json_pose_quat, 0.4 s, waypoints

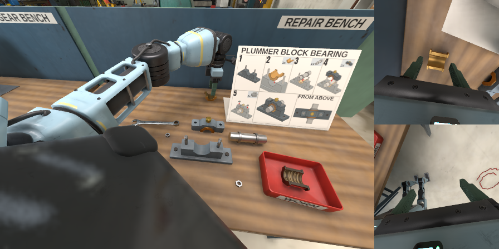R 310 -381 255, 0 0 -100, 0 -100 0, 110. L 681 387 57, 1 1 -100, -70 -72 -1, 66. Base. Head 46 47. Camera 185 57 404, 47 50 -73, 72 -69 0
{"right": {"position": [0.310, -0.381, 0.255], "rotation": [0.000, 1.000, 0.000, 0.000], "gripper": 0.110}, "left": {"position": [0.681, 0.387, 0.057], "rotation": [0.006, -0.926, 0.377, -0.001], "gripper": 0.066}, "base": [0.000, 0.000, 0.000], "head": [0.808, 0.815]}

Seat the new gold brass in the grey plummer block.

{"left": {"position": [0.675, 0.388, 0.015], "rotation": [0.004, -0.928, 0.373, -0.005]}}
